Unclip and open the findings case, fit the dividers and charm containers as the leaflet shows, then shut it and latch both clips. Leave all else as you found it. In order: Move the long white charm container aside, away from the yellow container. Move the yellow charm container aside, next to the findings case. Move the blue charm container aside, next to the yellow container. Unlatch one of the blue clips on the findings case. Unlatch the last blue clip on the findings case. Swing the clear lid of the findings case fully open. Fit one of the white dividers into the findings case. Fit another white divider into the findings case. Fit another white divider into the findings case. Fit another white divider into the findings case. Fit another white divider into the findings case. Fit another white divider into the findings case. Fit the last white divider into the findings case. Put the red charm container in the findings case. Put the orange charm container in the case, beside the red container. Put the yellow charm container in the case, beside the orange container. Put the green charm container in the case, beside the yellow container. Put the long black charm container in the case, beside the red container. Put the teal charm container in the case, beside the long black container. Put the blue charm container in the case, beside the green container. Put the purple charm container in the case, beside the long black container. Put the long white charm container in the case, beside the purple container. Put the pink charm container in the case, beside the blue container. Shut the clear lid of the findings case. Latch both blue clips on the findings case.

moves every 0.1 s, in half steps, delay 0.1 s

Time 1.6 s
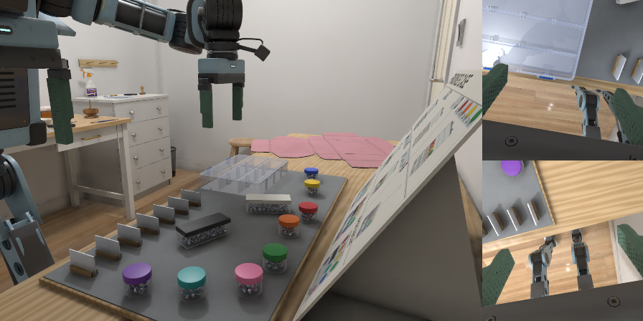C515 R441522333501600499452500412110e391414306 L489530427500600501452500412110e462478499

hold
B500501500
B500504501
B500507502
B499511504
B499515505
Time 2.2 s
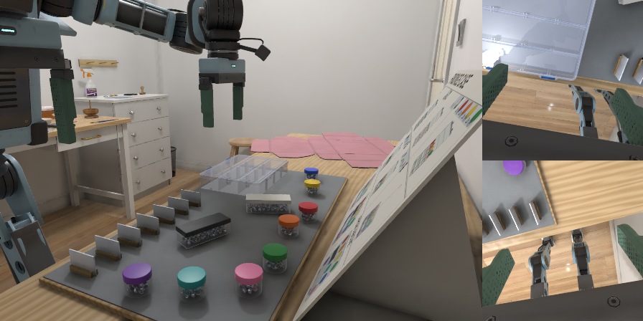C515 R441522334501600500452500412110e392414308 L489530429500600501452500412110e462478500

B499518506
B499521506
B499524507
B498527508
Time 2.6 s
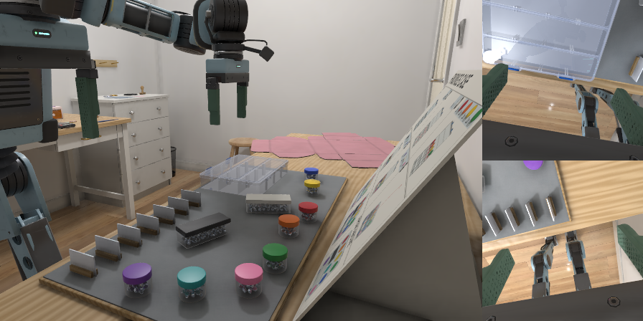C515 R446522342501600500454500411110e397414315 L492530438500600501454500411110e463478509

B498530510
B498532510
B498534511
B498535511
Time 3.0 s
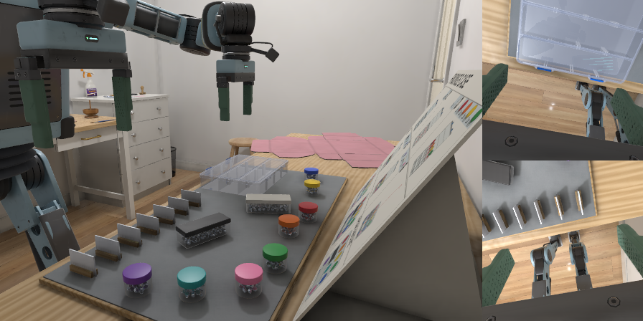C515 R452522356501600500456500410110e405414327 L496530453500600501456500410110e466478523

B498537512
B498538512
B498539512
B498540512
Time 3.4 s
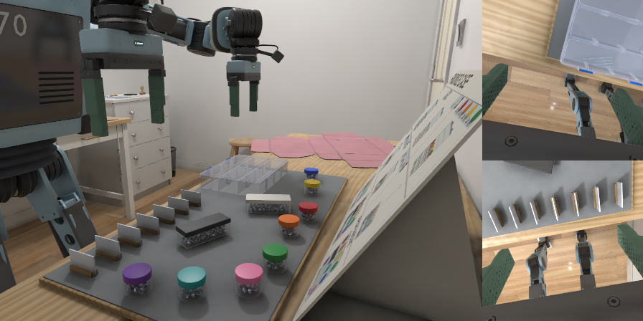C515 R462522376501600500460500408110e416414348 L502530475499600501460500408110e469478546

B497540512
B497539512
B498539512
B498537512
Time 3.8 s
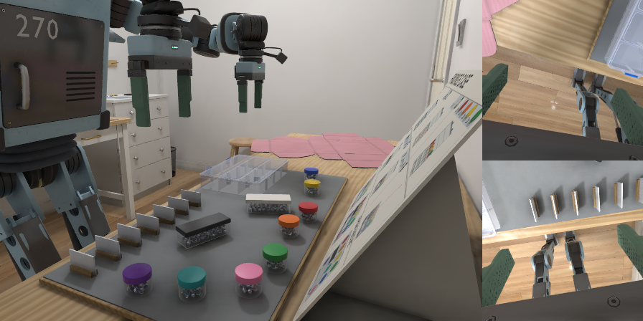C515 R469522393501600500463500407110e423414361 L505530493499600501463500407110e470478560

B498536512
B498535511
B498533510
B498531510
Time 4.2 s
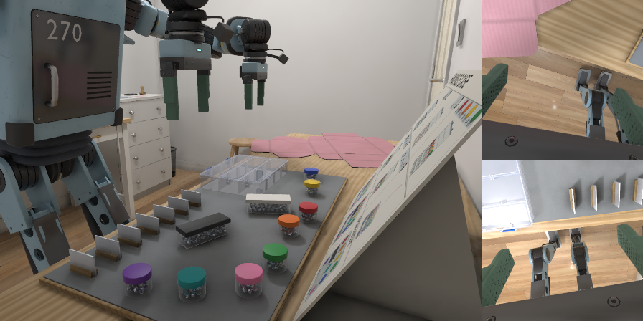C515 R476522411501600500466500406110e431414378 L509530512499600501466500406110e471478578

B498528509
B499526508
B499523507
B499520506
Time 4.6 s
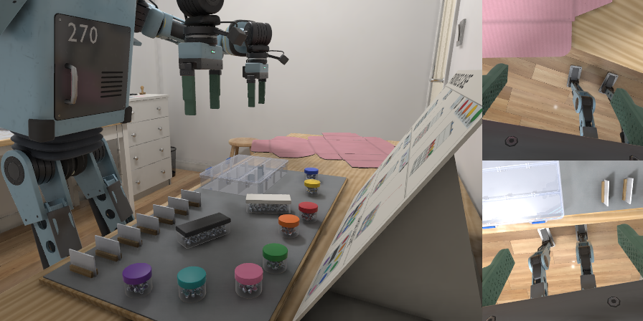C515 R481522426501600500469500405110e437414391 L511530528499600500469500405110e472478593

B499517505
B499513504
B499509503
B500506502
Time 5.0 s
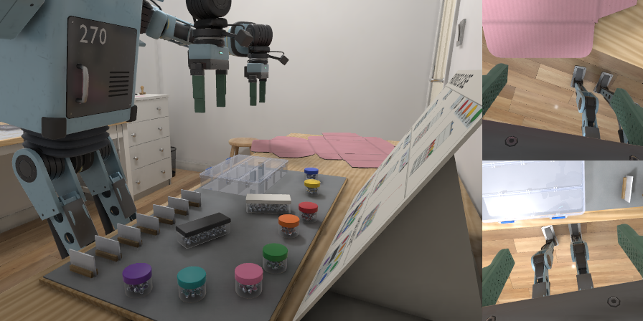C515 R483522435501600499470500405110e440414399 L512530537499600500470500405110e472478601

hold
hold
hold
hold
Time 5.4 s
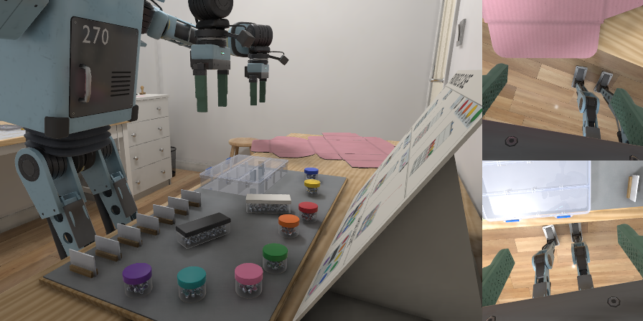C515 R484522436501600500471500404110e441414401 L512530539499600500470500404110e472478603

hold
hold
hold
hold
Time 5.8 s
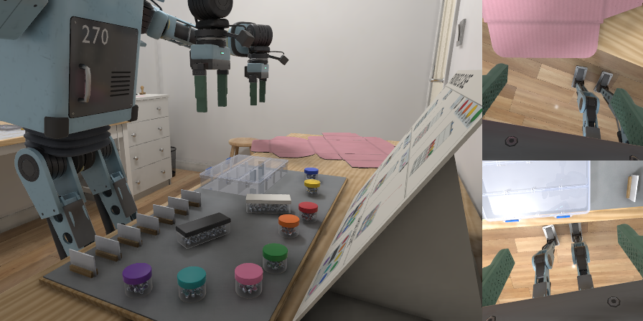C515 R484522436501600500470500404110e441414400 L512530539499600501470500404110e472478603

R500502500 L500502500
R498518502500500502500e510538464 L498518500500500502500e502518500
R496540502502500504500e520582428 L496540502502500504500e508544500
R496558500502500506500e526612414 L496556500502500504500e510564502
R500554500e520618420 L500552500e508564506
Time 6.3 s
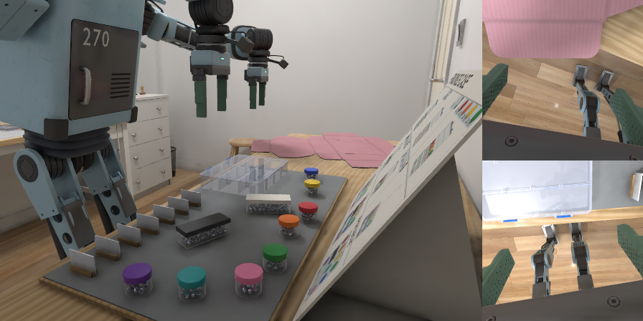C515 R483527437499600500470500404110e443422393 L512535539497600501470500405110e472482603

R502542500e512612432 L502542500e506556506
R500534500498498496500e508604444 L502534500e506550504
R502524500e504602450 L504524500498500498500e506546504
R502514500500500496500e500602454 L504512498498500496500e506542506
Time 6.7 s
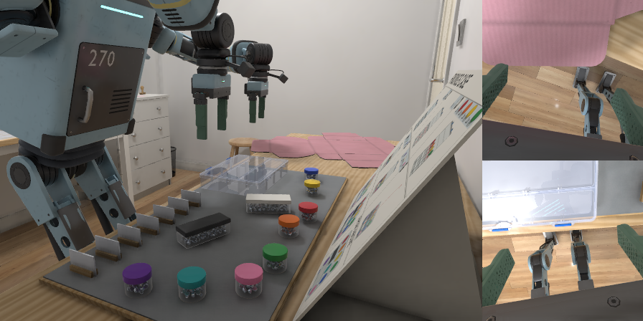C515 R484537436499600500471500404110e447447378 L512545539497600501470500404110e474495604

R502502500e498576468 L502500500e504524502
R502494500e498532488
Re500506500
hold
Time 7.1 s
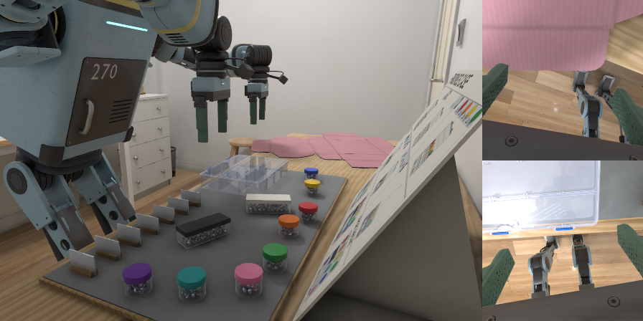C515 R484538436501600500470501404110e447462371 L513545539500600500470500404110e475500604

hold
E495499
E474496
E442492
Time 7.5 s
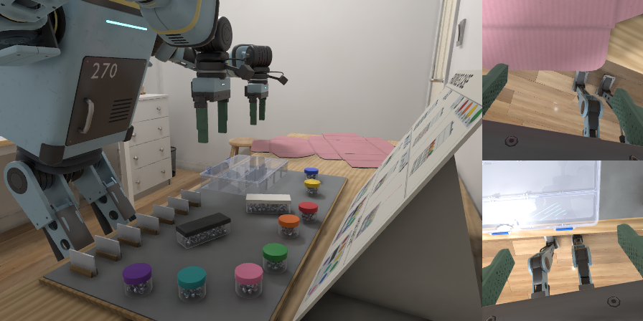C515 R484538436501600500470500404110e447462372 L512546539499600500470500404110e475500604

E410488
E390486
E390485
E411488
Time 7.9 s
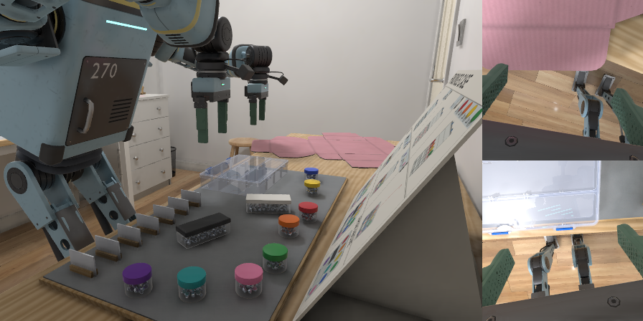C515 R484538436501600500470500404110e447462372 L512546539499600500470500404110e475500604

E445492
hold
hold
hold
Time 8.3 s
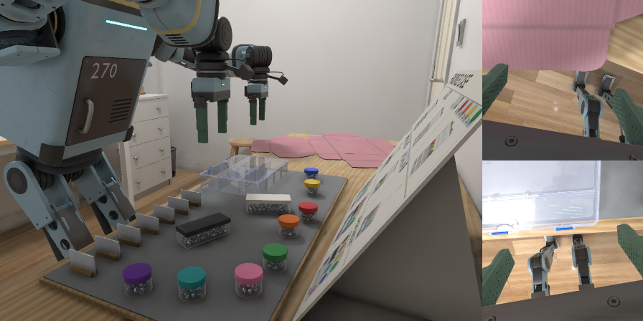C515 R484538436501600500471500404110e447462372 L512546539499600500470500404110e475500604

hold
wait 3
L500500497
L499500491496498501500
L495500484492494503500
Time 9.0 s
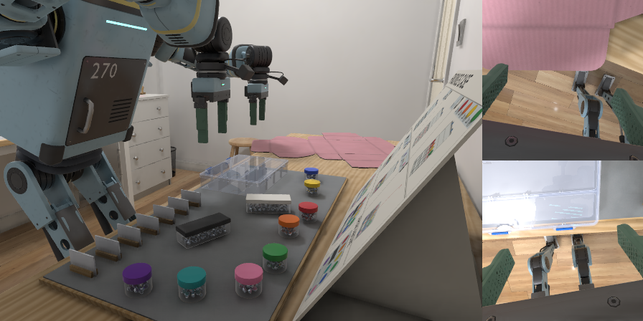C515 R484538436501600500471500404110e447462372 L512546538499600500470500404110e475500604

L491498477489490505500
L488496469486488508500e504496499
L485494462481486508500e504492499
L483492453478482511500e503496498
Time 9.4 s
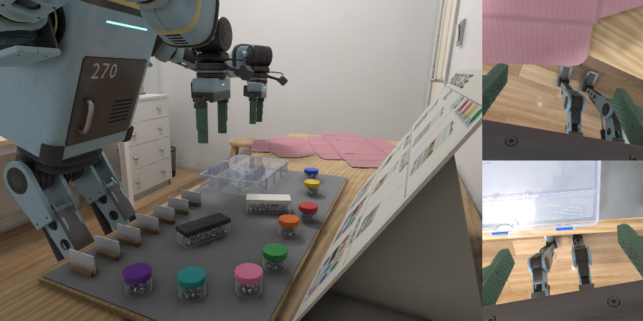C515 R484538436501600500471500404110e447462372 L510546533495599491478490403110e475500604

L479488444475478516500e505498496
L475484439472476520500e505498496
L473476436470472524500e505498496
L472466431468468528500e505496496
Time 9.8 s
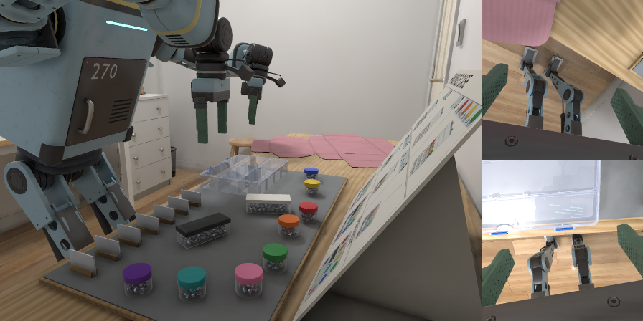C515 R484538436501600500470500404110e447462372 L505542519485594468501468405110e476500603

L472460427467466533500e507498493
L471452422466462539500e507496493
L473444421467460546500e508496494
L477432423469458552500e508496494
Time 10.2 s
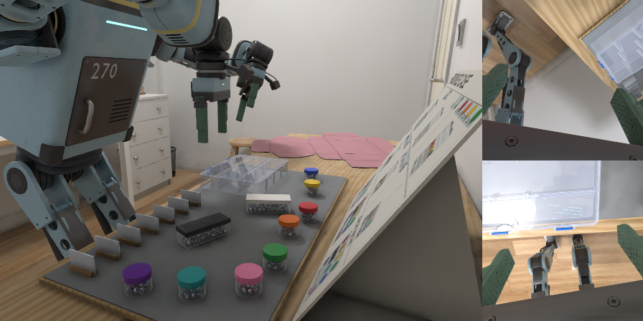C515 R484538436501600500470500404110e447462372 L499534504475580445532453418110e477499602

L481422425469456559500e507496493
L486414426469454567500e506496495
L495408432469454574500e508496494
L505402439470456581500e508496494
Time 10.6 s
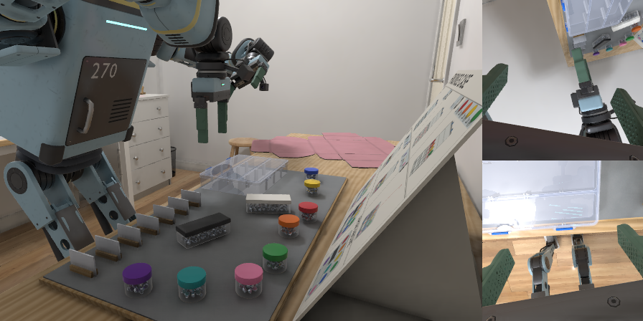C515 R484539436501600500471500404110e447462372 L496517488468551420576463446110e479498600

L517398446472456587500e506494495
L528400453476458594500e509494491
L541404461477460598500e509494491
L554410469477462605500e509496491
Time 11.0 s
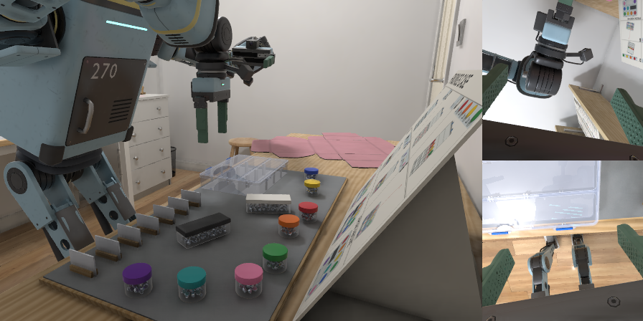C515 R484538436501600500470500404110e447462372 L502493476478511403595525481110e482496598

L565424478477464608500e509496491
L574436483478466610500e509494491
L582452490479468614500e509494491
L586470497478470617500e509494491
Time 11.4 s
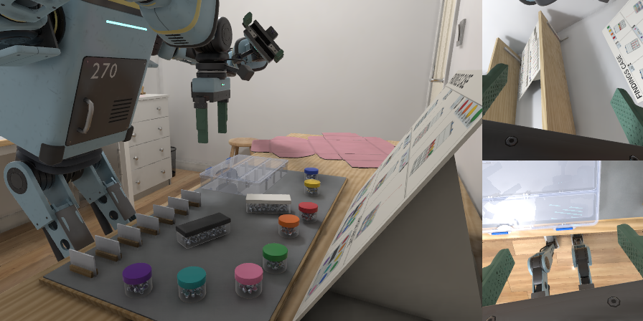C515 R484538436501600500471500404110e447462372 L517479472505487401550586492110e484494596

L587490501477470618500
L584506504479470611500
L582526505483466603500
L577540508489464594500
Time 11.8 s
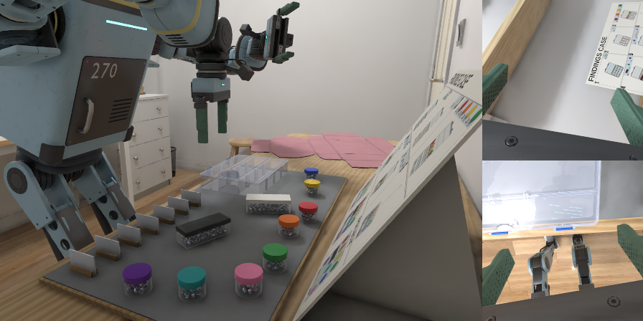C515 R484538436501600500471500404110e447462372 L536480473539492408473594480110e487492594

L564556510491464590500
L549566514496464590500
L535576517499464587500
L520578520500462582500e514486485
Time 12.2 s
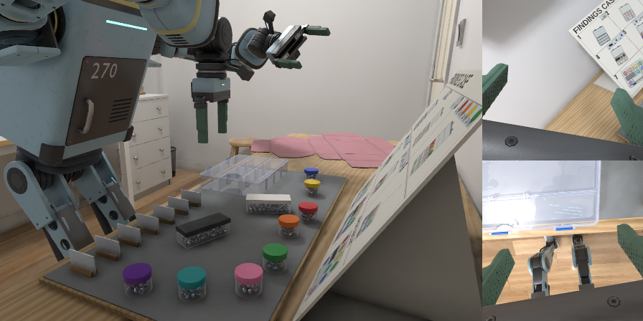C515 R484538436501600500471500404110e447462372 L546491475557517419432564465110e489490591

L505584524505462578500e514486482
L494578529508464573500e513484483
L482572530512466565500e513482483
L471570531516466560500e513482483
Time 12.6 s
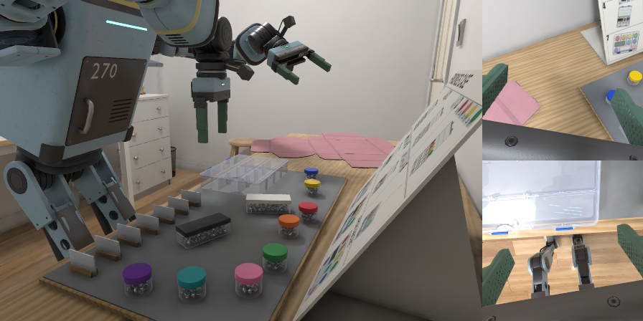C515 R484538436501600500471500404110e447462372 L546508481557553437419522445110e492487588

L463562534517468554500e511484485
L457552536519470550500e509484486
L454548538521472549500e509484486
L453536537522474544500e509484486
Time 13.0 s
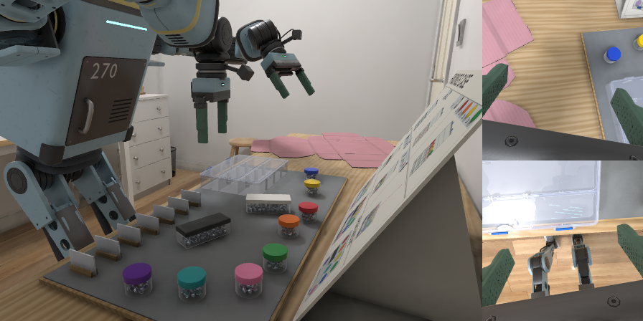C515 R484538436501600500470500404110e447462372 L538521488543580458430500429110e494484585

L453530537523478538500e509486486
L454522536522480534500e508486487
L457516533519482530500e506488491
L461510531519484526500e506488491
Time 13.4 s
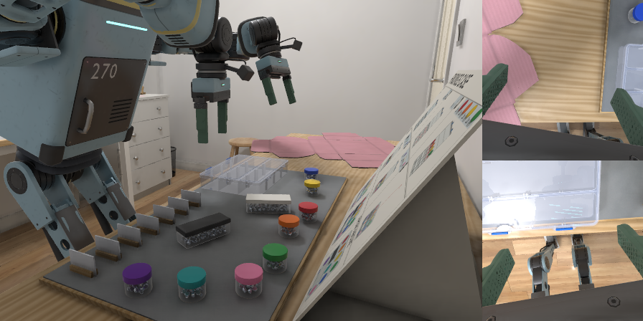C515 R484538436501600500471500404110e447462372 L527527497522595479446494416110e496480582

L464508529519486523500
L469502525516488518500
L474502522513490515500
L477502519512492513500
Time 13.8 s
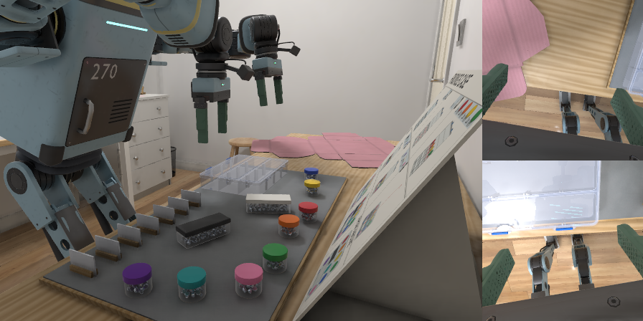C515 R484538436501600500470500404110e447462371 L521528502511599491453497412110e496479581

L482500513510494510500
L489498508506496505500
L495500504504498502500
hold
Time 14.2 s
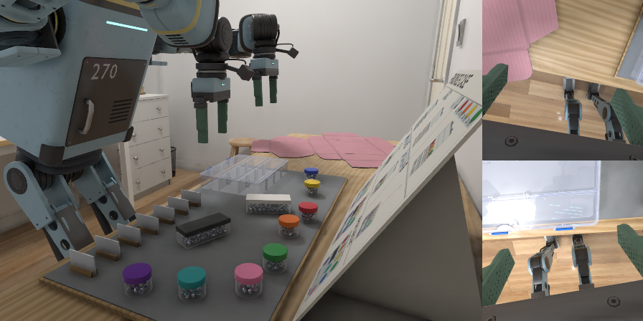C515 R484538436501600500470500404110e447462371 L517528504505600498457500410110e497479580

hold
R512506482500498500460
R526512461500494500460
R542518438500492500460 L500500500
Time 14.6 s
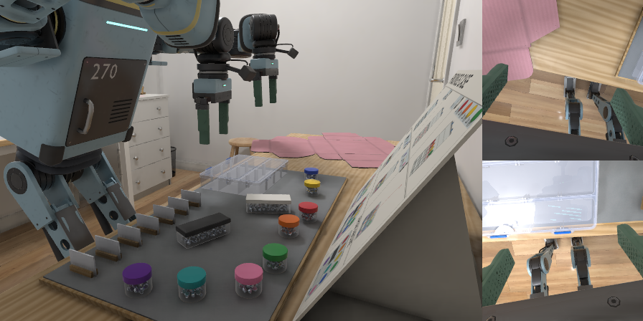C515 R486539434501600500472500404104e446463371 L517528505505600498457500410110e497479580

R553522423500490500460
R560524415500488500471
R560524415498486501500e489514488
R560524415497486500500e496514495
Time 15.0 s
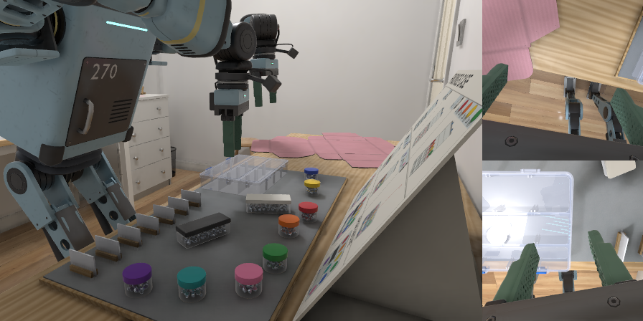C515 R497544417500600500480500402053e443467366 L517528505505600498457500410110e497479580

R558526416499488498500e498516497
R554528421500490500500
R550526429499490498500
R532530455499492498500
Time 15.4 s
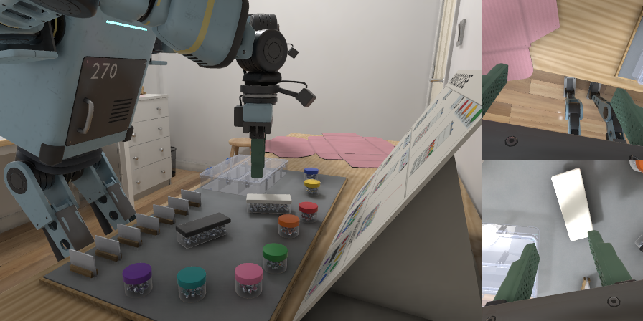C515 R509549400500600500488500401053e443471366 L517528505505600498457500410110e497478580

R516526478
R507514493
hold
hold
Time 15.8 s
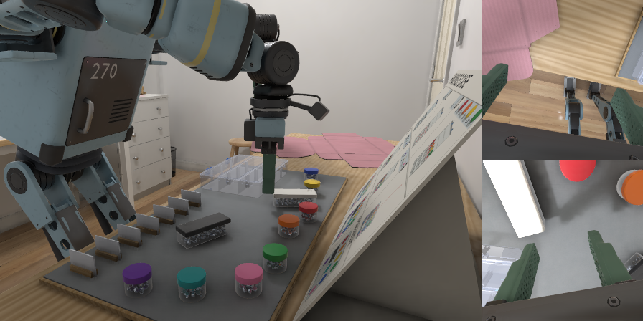C515 R512554395500600500491500400053e444475367 L517528505505600498457500410110e497478580

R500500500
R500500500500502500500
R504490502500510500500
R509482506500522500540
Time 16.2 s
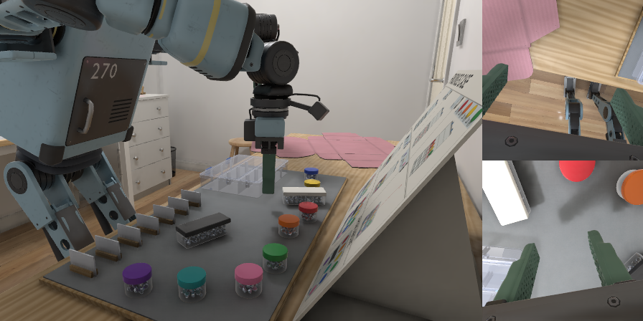C515 R513553395500600500488500401053e444474367 L517528505505600498457500410110e497478580

R516484508500538500540
R520494510500554500540
R524500512500560500536
R525500514500562500500
